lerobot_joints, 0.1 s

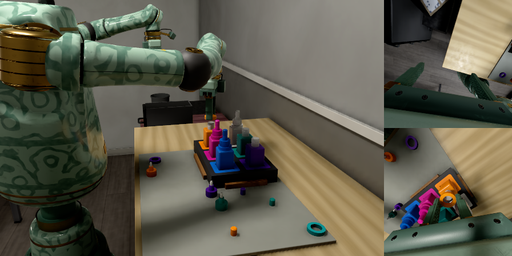R joints 87 -4 -81 67 117 -116 -44, 489 70 155, 0 1 -100, 47 88 1, 36. L joints 125 87 -106 112 141 -126 70, 367 458 253, 1 0 -100, 0 -100 0, 110. Torso joints 367. Base. Camera 196 -868 449, 22 92 -33, 97 -24 -2
{"right_j1.pos": 86.7, "right_j2.pos": -4.0, "right_j3.pos": -81.1, "right_j4.pos": 66.7, "right_j5.pos": 117.2, "right_j6.pos": -116.3, "right_j7.pos": -43.6, "right_grip.pos": 33, "left_j1.pos": 124.6, "left_j2.pos": 87.1, "left_j3.pos": -106.0, "left_j4.pos": 111.8, "left_j5.pos": 140.7, "left_j6.pos": -126.1, "left_j7.pos": 69.7, "left_grip.pos": 100, "t1.pos": 367.3, "forward.pos": 0.0, "left.pos": 0.0, "turn_left.pos": 0.0}

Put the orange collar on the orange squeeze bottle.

{"right_j1.pos": 86.0, "right_j2.pos": -4.4, "right_j3.pos": -81.5, "right_j4.pos": 66.2, "right_j5.pos": 116.0, "right_j6.pos": -115.8, "right_j7.pos": -43.8, "right_grip.pos": 20, "left_j1.pos": 124.6, "left_j2.pos": 87.1, "left_j3.pos": -106.0, "left_j4.pos": 111.8, "left_j5.pos": 140.7, "left_j6.pos": -126.1, "left_j7.pos": 69.7, "left_grip.pos": 100, "t1.pos": 367.3, "forward.pos": 0.0, "left.pos": 0.0, "turn_left.pos": 0.0}
